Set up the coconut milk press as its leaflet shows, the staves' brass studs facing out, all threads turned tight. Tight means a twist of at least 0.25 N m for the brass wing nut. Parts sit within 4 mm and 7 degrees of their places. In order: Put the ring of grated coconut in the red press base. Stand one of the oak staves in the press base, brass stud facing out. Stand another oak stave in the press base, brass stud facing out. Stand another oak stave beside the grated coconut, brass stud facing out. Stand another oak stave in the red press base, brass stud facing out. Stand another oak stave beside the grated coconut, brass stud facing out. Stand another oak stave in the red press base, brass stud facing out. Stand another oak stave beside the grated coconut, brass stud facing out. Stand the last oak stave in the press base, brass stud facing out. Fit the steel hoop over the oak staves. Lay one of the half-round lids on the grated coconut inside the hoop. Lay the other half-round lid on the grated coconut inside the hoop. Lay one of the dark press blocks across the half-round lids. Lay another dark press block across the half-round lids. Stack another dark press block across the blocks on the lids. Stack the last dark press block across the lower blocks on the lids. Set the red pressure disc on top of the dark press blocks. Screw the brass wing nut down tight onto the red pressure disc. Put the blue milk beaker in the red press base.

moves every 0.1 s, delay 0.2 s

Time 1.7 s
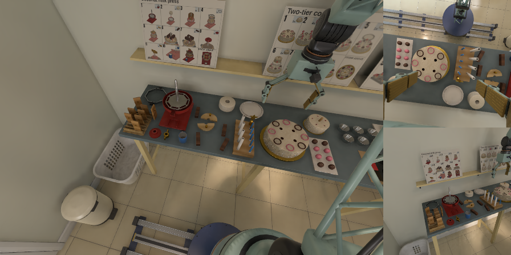C554 R610637387500600500403500522176e584460317

hold
B500504500
B500516500
B500531500
B500545500
B500553501
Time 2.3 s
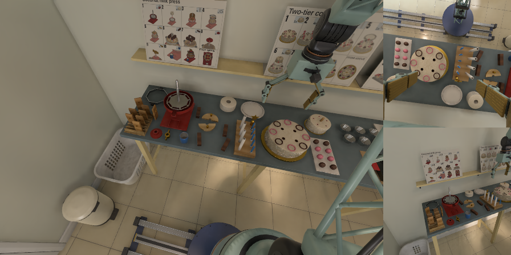C554 R609637387499600500403499522176e584460317

B500554501
B500550501
B500541500
B500527500
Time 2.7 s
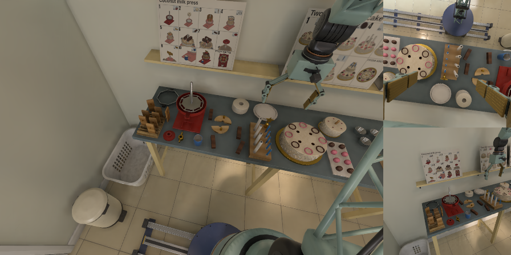C554 R610637387500600500403500522176e585460317

B500511500
hold
hold
hold
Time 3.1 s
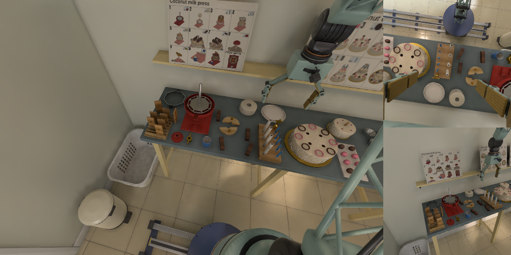C554 R610637387501600500403501522176e584460317

hold
hold
R497505502501494499500
R493510505501487497500
R487519508502475493500
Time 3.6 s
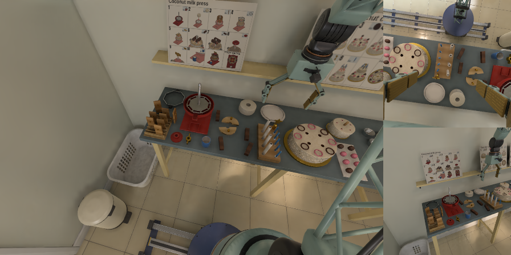C554 R610637387500600500402500522176e584460317

R483524510503466490491
R482523511503466489500
R484519512502470490500
R486517513502473491487
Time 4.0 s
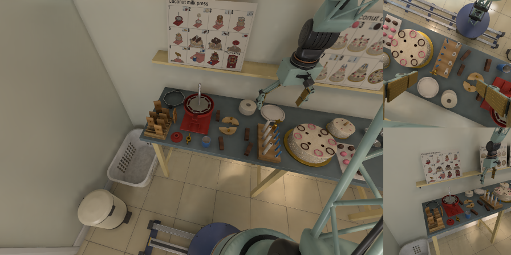C554 R604645390509599505402510483175e578463324

R487516515501474491500
R488515516500476491500
R488514517500477490500
R489516519499477490490
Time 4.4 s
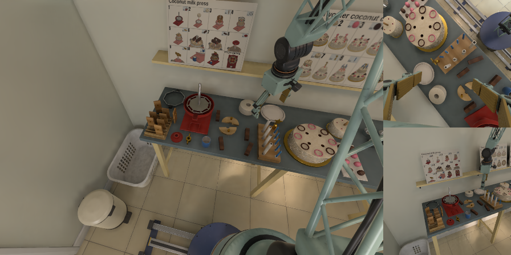C554 R598652396520597512419523447158e571467331

R488516522498475489500
R488518526497474488500
R486520530496472486491
R485525537494467482500
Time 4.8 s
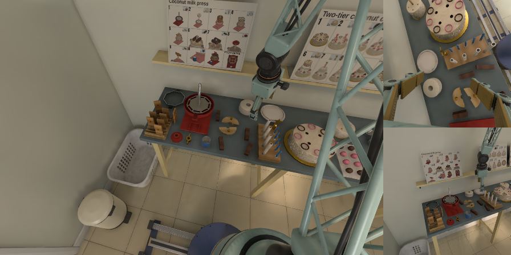C554 R593659404529594517447531421148e563474340

R483530545492462478497
R483535549490459475500
R485536547489461475500
R490534541489465476500
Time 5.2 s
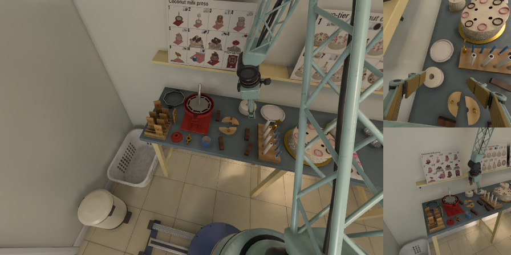C554 R587671420542587524500527404137e550491357

R496530531491471479500
R502521519495481486500
R506513509498491493500
R506505503
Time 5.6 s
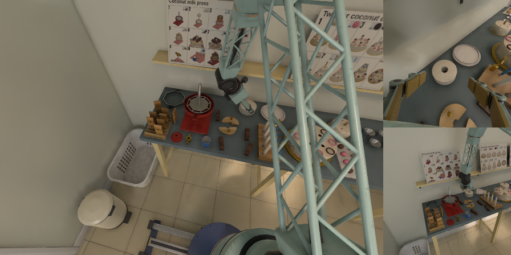C554 R583685435555577532549502413137e541509370

R503501501
hold
hold
hold
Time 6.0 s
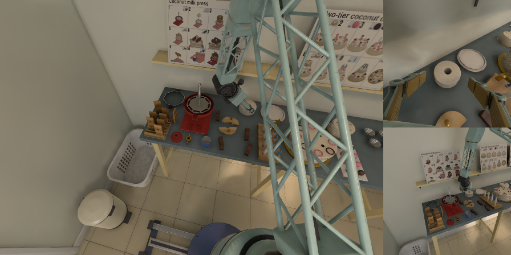C554 R585687437556576534553500415137e541511371

hold
hold
R501499500
hold
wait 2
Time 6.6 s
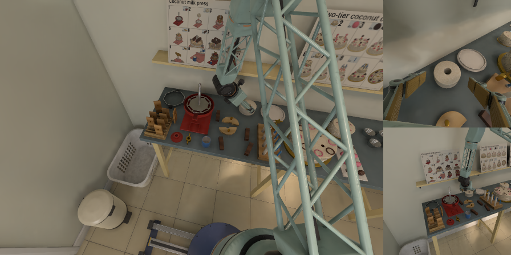C554 R585687437556575534553500415137e541511371

R503506502
R507511505
R511517508500499500500
R512518508
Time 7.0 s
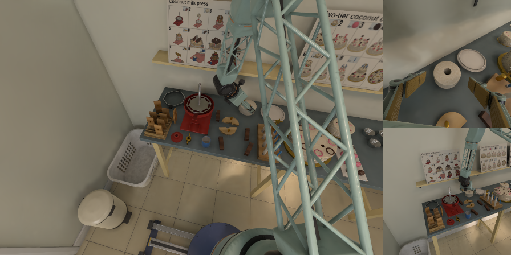C554 R587689438556576534552500415137e543513372

R513518508
R513518508
R512516507501500500500
R510514506
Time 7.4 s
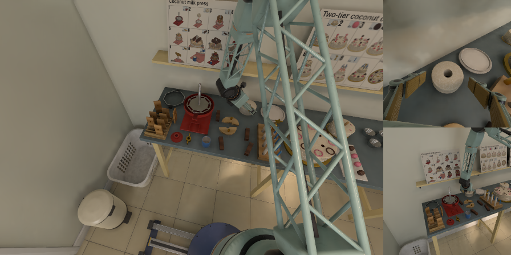C554 R592697441556576534553499415137e547520377

R507509505
R503503502500499500468
hold
hold
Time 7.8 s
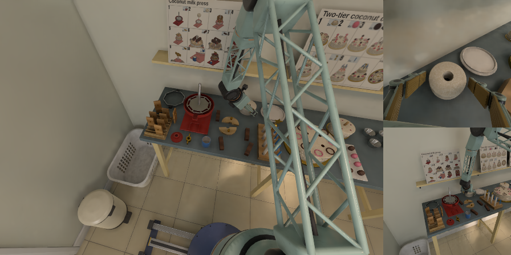C554 R595701443556575535553500415137e549524379

hold
hold
hold
R500499500
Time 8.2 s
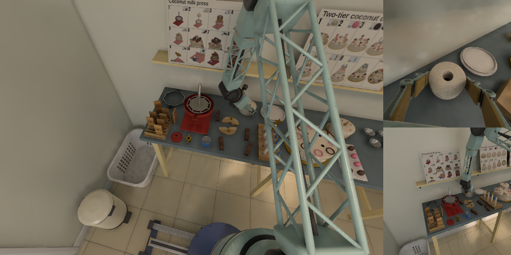C554 R595701443556575535553500415110e549524379

R500493500
R499487500
R493482495
R484480490
R471475481
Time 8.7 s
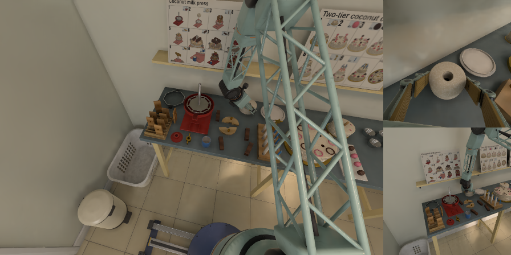C554 R594697442555576535554500416110e549520377

R461469474500501499500
R456465471
R456462471
R456460473
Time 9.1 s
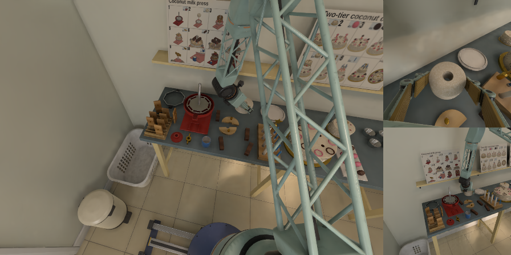C554 R579685433555575536554501416110e537508369

R456457475
R457455478
R458453480
R458451484
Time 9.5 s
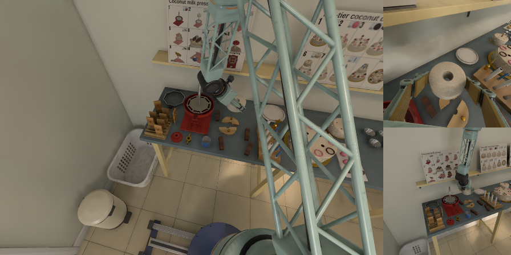C554 R561667422556575536554501416110e524492354

R458452489
R457452495
R455453502
R452456510
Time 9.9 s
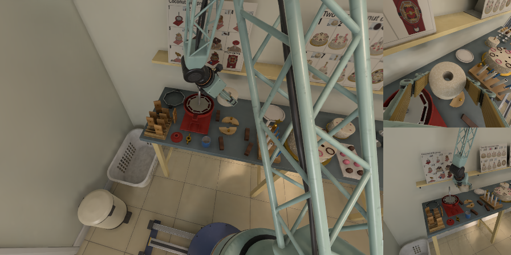C554 R544647417556575535553500415110e515478338

R450462518
R448470526
R450480530
R458492528
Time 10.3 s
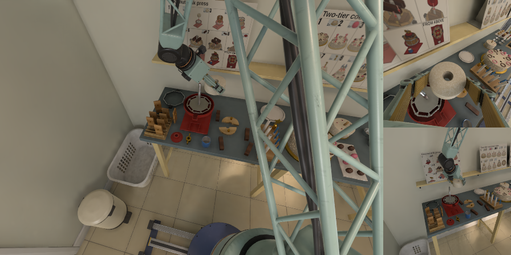C554 R524631423556576533552499415110e508474330

R469500522
R484507512
R494510505
R499508501
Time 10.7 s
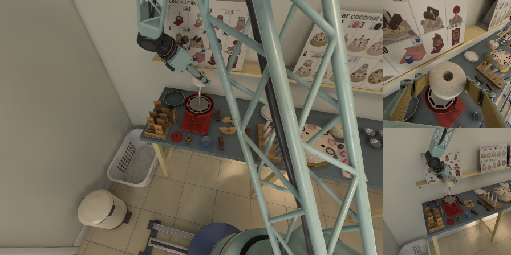C554 R510630432557575533552499415110e500480333

hold
hold
hold
R500502501
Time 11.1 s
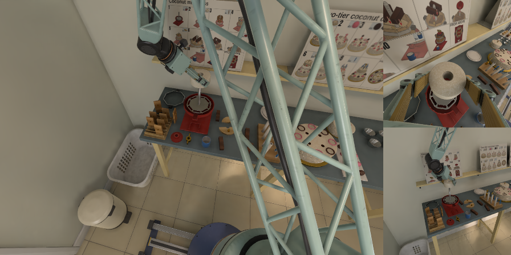C554 R510633432556575535553500415110e500481334

R500505501
R500512501
R499518500
R499524500
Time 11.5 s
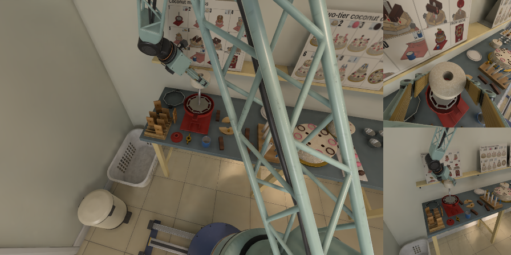C554 R510635433556575535553500415110e499482335

R500528499
R500536500
R500543500500499500500
R500548500
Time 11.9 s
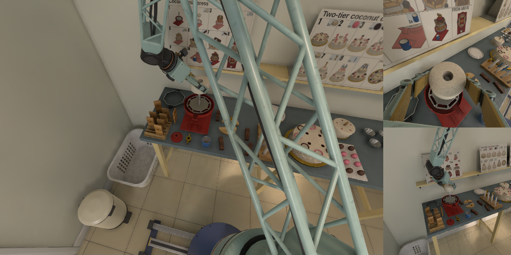C554 R510648433556575535553500415110e496490341

R500548499
R499543500
R499535500
R499525499
